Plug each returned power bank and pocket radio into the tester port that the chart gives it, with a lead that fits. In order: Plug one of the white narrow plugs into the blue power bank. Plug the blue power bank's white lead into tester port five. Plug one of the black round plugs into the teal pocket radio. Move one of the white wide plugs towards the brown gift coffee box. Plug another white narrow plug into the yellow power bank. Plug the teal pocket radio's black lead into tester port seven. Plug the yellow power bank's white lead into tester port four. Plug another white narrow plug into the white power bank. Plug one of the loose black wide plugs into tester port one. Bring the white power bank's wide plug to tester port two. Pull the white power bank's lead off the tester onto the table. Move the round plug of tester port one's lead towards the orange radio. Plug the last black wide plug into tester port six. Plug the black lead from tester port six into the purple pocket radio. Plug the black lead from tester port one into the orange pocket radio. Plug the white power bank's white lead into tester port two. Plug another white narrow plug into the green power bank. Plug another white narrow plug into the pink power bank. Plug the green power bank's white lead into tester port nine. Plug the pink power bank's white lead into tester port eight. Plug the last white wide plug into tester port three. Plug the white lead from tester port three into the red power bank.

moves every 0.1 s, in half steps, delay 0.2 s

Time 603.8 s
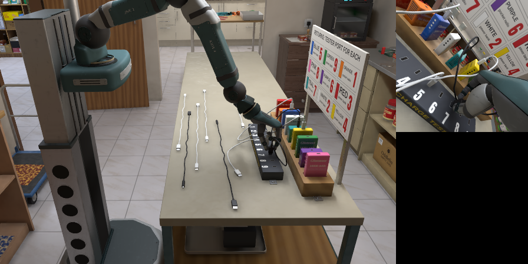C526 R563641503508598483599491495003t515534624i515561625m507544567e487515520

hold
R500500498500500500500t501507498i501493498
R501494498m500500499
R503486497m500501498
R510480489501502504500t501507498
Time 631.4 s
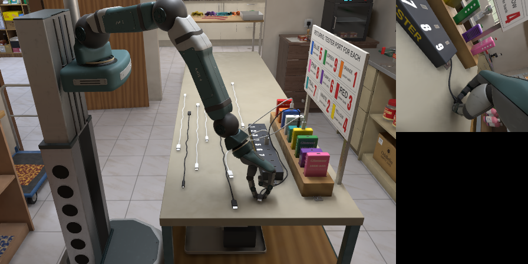C526 R547654453495594466599500488004t515533624i516560625m507544566e481529495

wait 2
R500504500
Rt499504499
Rt499502500i500498500
Rt500499500i500501500
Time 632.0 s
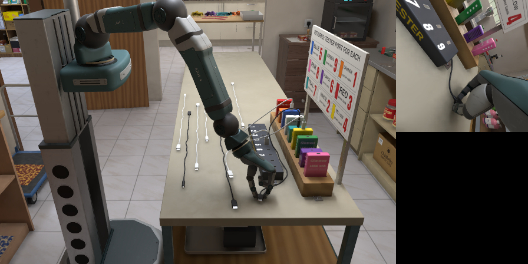C526 R547654453495594465599500488004t515533624i516560625m507544566e481529495

Rt501498500i500503500
Rt501496500i500505500
Rt501496500
hold
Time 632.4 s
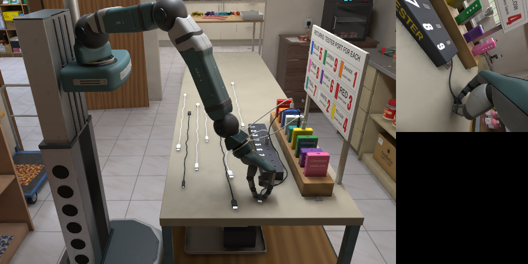C526 R547654453496594465599500488007t515531624i516562625m507544566e481529495

Rt501497500i500503500
Rt500497500
Rt500497500
Ri499502501
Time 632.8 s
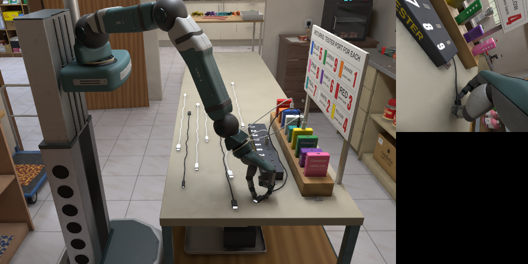C526 R547654453496594465599500488011t515529624i516565625m507544566e481529495

Rt501498501i499502501
hold
R500494500
R500480500
R499458502m500500502
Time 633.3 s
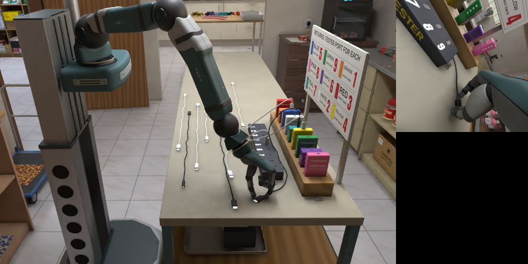C526 R547654453496594465599500488014t515526624i515566625m507544566e481528495

R496438507
R495420514502500500500t499501500m500500502
R494404516m500500502
R492396518m500500502
